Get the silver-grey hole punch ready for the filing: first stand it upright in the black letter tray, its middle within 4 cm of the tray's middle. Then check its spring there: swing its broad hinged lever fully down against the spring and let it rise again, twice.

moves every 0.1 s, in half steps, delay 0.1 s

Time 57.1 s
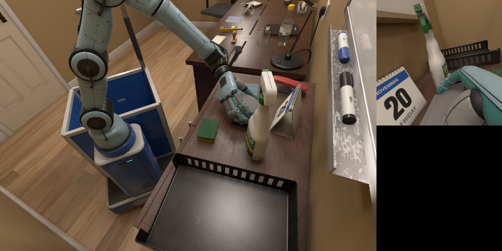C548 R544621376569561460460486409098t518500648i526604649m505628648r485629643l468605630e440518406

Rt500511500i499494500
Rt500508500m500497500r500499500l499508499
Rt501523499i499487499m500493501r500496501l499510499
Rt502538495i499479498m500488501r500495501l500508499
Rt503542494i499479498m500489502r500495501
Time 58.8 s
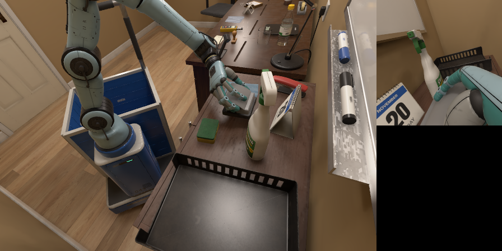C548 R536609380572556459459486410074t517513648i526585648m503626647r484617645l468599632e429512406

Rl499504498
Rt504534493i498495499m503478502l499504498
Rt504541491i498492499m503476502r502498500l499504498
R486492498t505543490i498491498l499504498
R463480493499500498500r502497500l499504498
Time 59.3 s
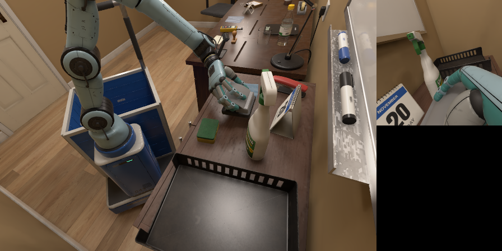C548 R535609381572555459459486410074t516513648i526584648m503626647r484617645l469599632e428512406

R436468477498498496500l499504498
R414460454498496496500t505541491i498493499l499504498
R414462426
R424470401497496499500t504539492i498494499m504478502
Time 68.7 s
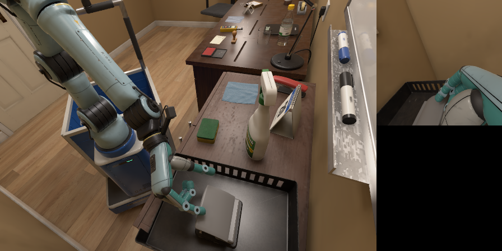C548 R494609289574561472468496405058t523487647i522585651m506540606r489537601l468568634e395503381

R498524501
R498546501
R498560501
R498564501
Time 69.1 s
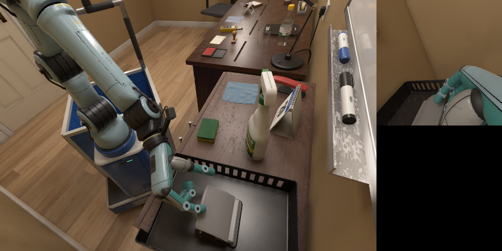C548 R493612289574562473468496405056t523487647i524581650m506540606r489537601l468568634e397504380

R498562501
R499556503
hold
hold
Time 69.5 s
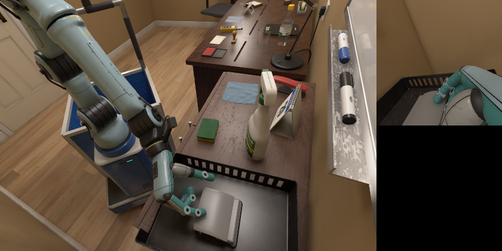C548 R493618289575560471467494406055t523487647i526579649m506540606r489537601l468568634e402506376

hold
R504526503
R504506503
R503480501
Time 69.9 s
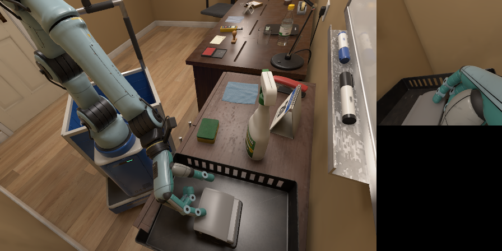C548 R493618289575559470467493406055t524487647i527580649m506540606r489537601l468568634e402506376

R501450502
R498436501
R496438502
R498454501i500499500
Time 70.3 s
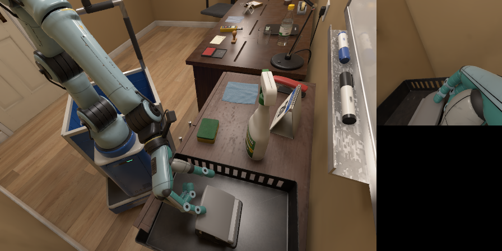C548 R493612289574561472468495405056t523487647i524581650m506540606r489537601l468568634e397504380

R500472500
R500488500
hold
hold
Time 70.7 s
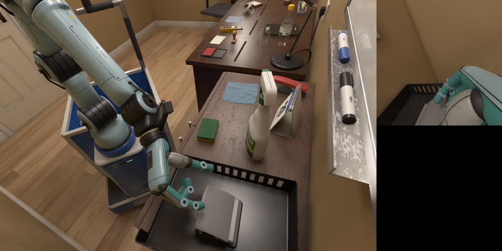C548 R493606289574561473468496405056t523487647i524580650m506540606r489537601l468568634e392503383

R481490507498500496500t497511502i501515500m500511516r499510517l498515501
R459480515497500495500t494519501i501526499m498558542r496560543l497538497
R428464525497500488500t495513501i501527499m498567540r497570540l499536496
R410456530496500486500t497502499i500520499m499553522r498557522l499530493
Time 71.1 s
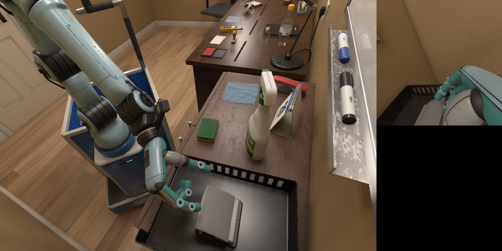C548 R490605290575560472468496405059t521496649i525593650m506554626r487550623l466583634e390503385

R406452531495500485500t499492500i500513500m500526504l503513496
R414458530496500486500t500490499i500509500m500518500r500519500l502510496e410516585
R433468523498500490500t500489499i500506501m500517500r500517500l501509496e426522573
R450476517497500495500t500490497i500511497m500515498r500516498l499512494e444524560
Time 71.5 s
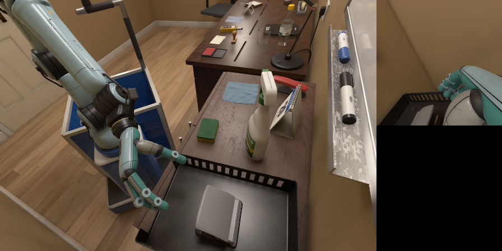C548 R475597295580553471468496405101t518495648i525616649m505612650r485610645l467612628e374503398

R471488509498500496500t500489496i500512496m500512497r500513496l499513492
Rt500489495i500511495m500509496r500510496
R496498502t500494497r500507497l500507495
Rl499507495
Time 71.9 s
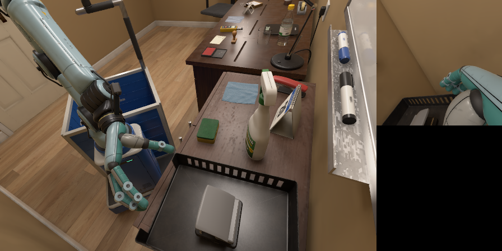C548 R469594297581550470468496405114t518482644i525629646m505630647r485630642l467625621e367507405

hold
Rl499504497
Rl499504497
hold
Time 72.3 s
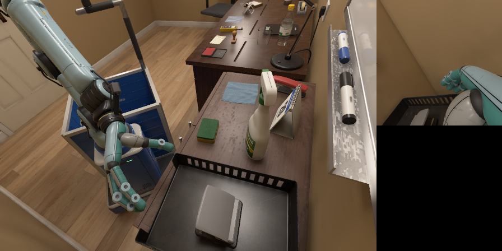C548 R469594298581550470468496405114t518480643i525632644m505632645r485633641l467628619e367507406

hold
R500500500
hold
hold
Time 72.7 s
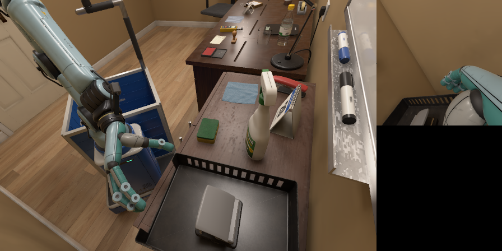C548 R469594298581550470468496405114t518480643i525632644m505632645r485633641l467628619e367507406

hold
hold
hold
hold
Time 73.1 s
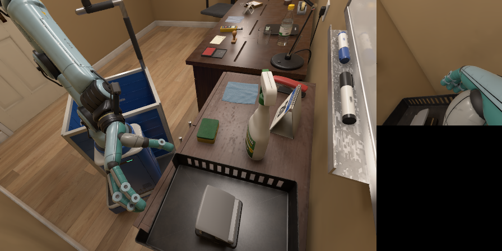C548 R469594298581550470468496405114t518480643i525632644m505632645r485633641l467628619e367507406

done
